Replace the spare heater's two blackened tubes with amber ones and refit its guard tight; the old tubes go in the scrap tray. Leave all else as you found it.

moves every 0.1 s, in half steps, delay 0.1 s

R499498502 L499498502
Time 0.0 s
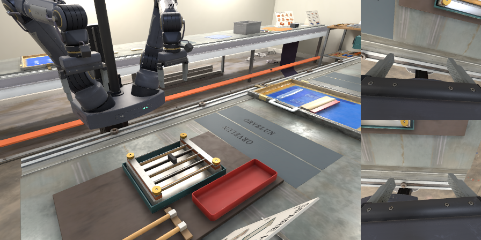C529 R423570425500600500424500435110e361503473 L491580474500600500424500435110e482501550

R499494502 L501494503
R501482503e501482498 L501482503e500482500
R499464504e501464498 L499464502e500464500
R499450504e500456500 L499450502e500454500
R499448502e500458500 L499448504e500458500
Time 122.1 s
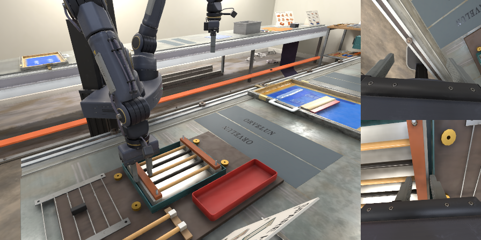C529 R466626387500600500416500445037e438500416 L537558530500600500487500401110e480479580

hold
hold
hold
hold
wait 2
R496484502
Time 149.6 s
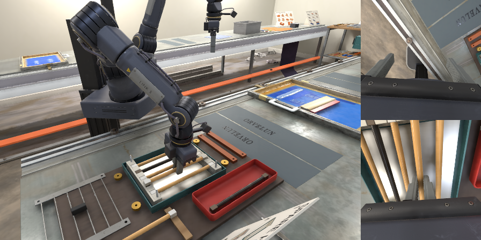C529 R494627394489599512554516417011e445516406 L537558530500600500487500401110e480479580

R501498506
R502498504
R501500503
R499500502501500498500
R499500502502500497500
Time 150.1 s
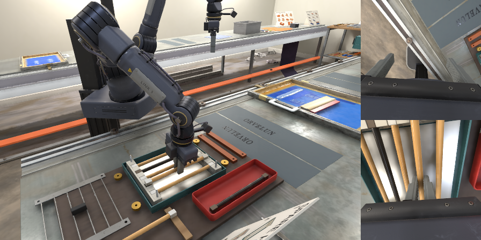C529 R494627395489599512554516418011e446516406 L537558530500600500487500401110e480479580

R498500499
hold
R500500500
R499500502498500499500
R500500500495502497500
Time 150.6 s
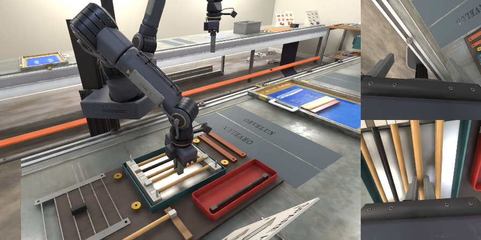C529 R495628395491599514555516418011e445517405 L537558530500600500487500401110e480479580

R498500499492502495500
R498502499485500490500
R498500499477500488500
R498498499472500484500
R499498502475500484500
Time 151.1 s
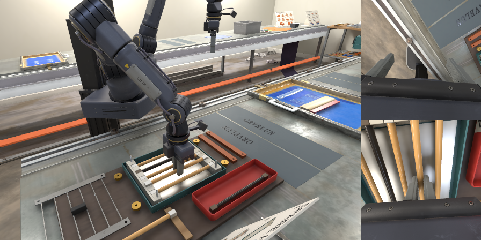C529 R494628394499600500555500417011e444512408 L537558530500600500487500401110e480479580

R498498503488500490500
hold
hold
R499498502
hold
R499508502
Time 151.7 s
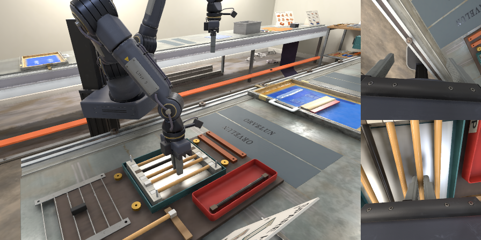C529 R494629394505599491555490417011e445508411 L537558530500600500487500401110e480479580

R498516503e504514491
Re500512493
R497502501
hold
hold
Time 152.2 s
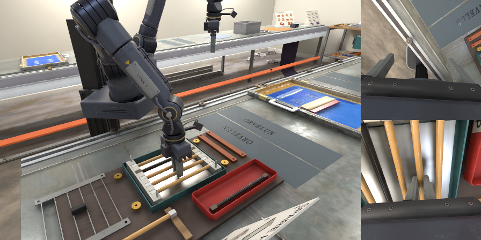C529 R494631394505599491555490417011e445510410 L537558530500600500487500401110e480479580

R499500502500500500510
hold
hold
hold
hold
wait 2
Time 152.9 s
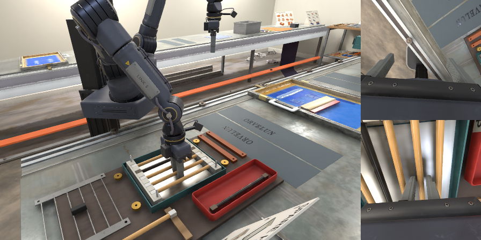C529 R494631394505600492555490417021e445510409 L537558530500600500487500401110e480479580

hold
R498480503
R497464505
R495456504
R497454505
R497440505
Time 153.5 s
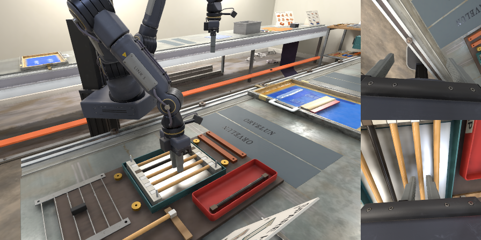C529 R494623395505599491555490417021e442504413 L537558530500600500487500401110e480479580

R493428510
R481432529503500502500
R467448550508500505500
R460474562510500507500
R460500558510500507500
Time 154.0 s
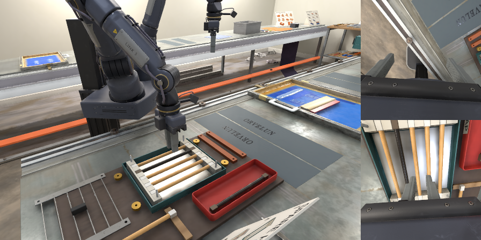C529 R489609402503600495555494417021e437494422 L537558530500600500487500401110e480479580

R473516542508500505500
R484520525
R493512510
hold
hold
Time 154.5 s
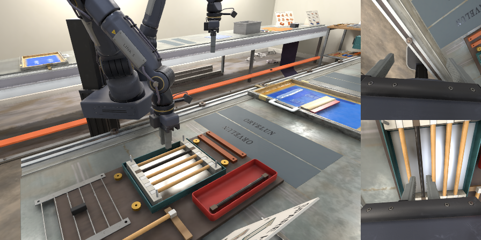C529 R484612410500600500555500417021e436493424 L537558530500600500487500401110e480479580

R499516502
R499536502
R499550502500498500500e512536463
R499554502
R499546502
